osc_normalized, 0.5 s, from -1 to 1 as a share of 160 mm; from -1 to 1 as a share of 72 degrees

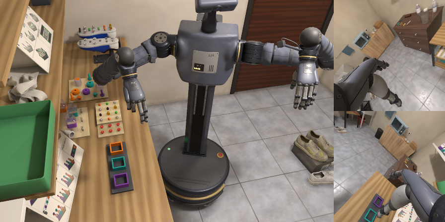R 512 -240 390, 0 0 -100, 87 50 0, 96, tips 15 -12 123, 23 106 124, 6 106 125, -9 40 69, -22 39 62. L 421 354 471, 0 0 -100, -100 0 0, 96, tips 15 12 123, 21 -106 124, 4 -106 125, -13 -107 122, -28 -104 102. Base. Camera 1352 -9 1184, -73 -10 -68, -15 99 1

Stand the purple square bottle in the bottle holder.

[-0.097, -0.227, 0.011, 0.000, 0.000, -0.075, -0.35, 0.001, 0.128, 0.007, 0.004, -0.126, 0.007, 0.002, -0.129, 0.000, -0.004, 0.000, -0.014, 0.003, 0.001, -0.016, 0.000, 0.000, 0.000, 0.000, 0.000, 0.000, -1.00, 0.000, 0.000, 0.000, 0.000, 0.000, 0.000, 0.000, 0.000, 0.000, 0.000, 0.000, 0.000, 0.000, 0.000, 0.000, 0.000, 0.000, 0.000]
